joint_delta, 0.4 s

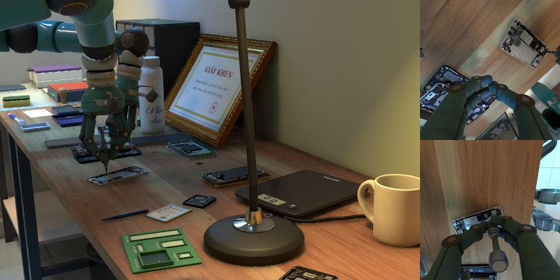R joints 125 53 -102 103 101 -67 -110, 497 -92 65, 1 0 -100, -100 -4 -1, 3, tips 0 -10 145, 12 9 146, -12 13 145. L joints 107 35 -73 60 -77 93 -90, 563 49 57, -29 -12 -95, -70 -65 29, 0, tips 0 6 145, 12 -4 146, -12 -3 146. Torso joints 382. Base. Camera 172 -1256 391, 43 87 -25, 90 -45 -2

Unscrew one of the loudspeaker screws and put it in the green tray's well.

R525499468508517523972497t500520490i500490496m500479490 L500500500501500500500500t500498499i500502499m500502500 B500500500
